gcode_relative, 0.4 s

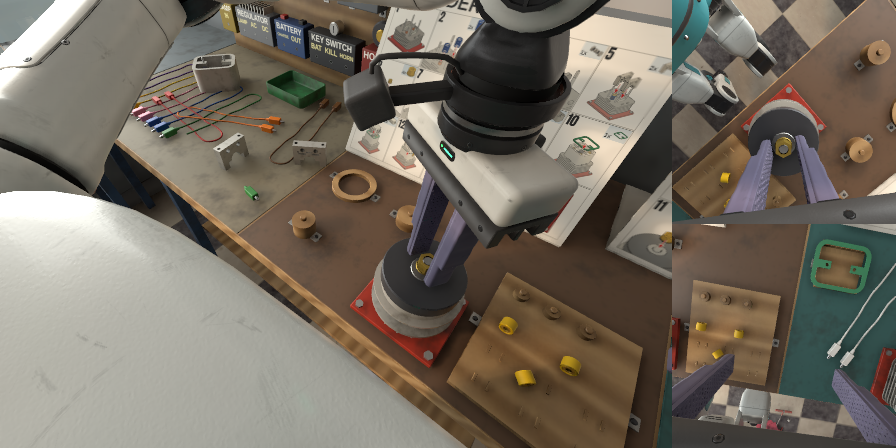R 362 -202 992, 0 0 -100, 0 -100 0, 128. L 338 80 968, 1 0 -100, 57 82 0, 31. Base. Camera 130 47 1253, 50 39 -77, 61 -79 0

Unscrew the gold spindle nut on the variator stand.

T2 G91 G1 X-0.6 Y-0.4 Z-0.5 A-0.2 B0.3 C-6.0 S9.0
